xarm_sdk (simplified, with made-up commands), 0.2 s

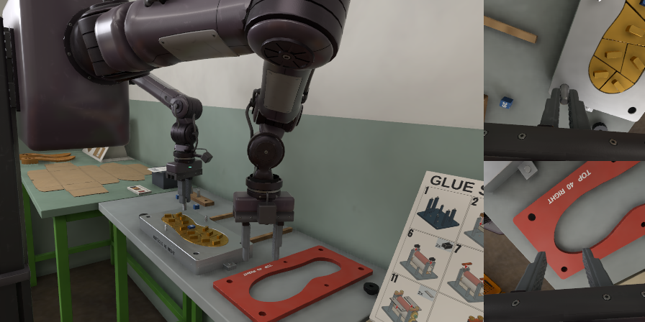R 310 -302 94, 0 0 -100, 86 -51 0, 48. L 393 156 72, 0 0 -100, -97 -25 0, 11. Base. Camera -118 -775 399, 61 77 -19, 79 -61 3
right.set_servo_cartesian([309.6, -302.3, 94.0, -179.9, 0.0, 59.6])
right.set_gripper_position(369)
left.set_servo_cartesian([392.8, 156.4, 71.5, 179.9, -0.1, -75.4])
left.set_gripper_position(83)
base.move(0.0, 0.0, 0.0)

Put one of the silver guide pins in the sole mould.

left.set_servo_cartesian([392.6, 156.3, 61.0, 180.0, -0.1, -75.4])
left.set_gripper_position(2)
base.move(0.1, -0.1, 0.0)
